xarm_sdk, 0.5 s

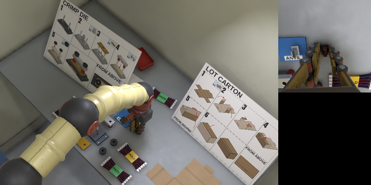R 663 -255 808, -1 0 -100, -49 -87 0, 20. Base. Camera -167 -394 2489, 51 9 -86, 27 -96 6
arm.set_servo_cartesian([662.6, -254.6, 807.9, -179.9, 0.4, -29.5])
arm.set_gripper_position(128)
base.move(0.0, 0.0, 0.0)

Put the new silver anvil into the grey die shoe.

arm.set_servo_cartesian([663.6, -252.8, 829.6, -179.9, 0.4, -29.5])
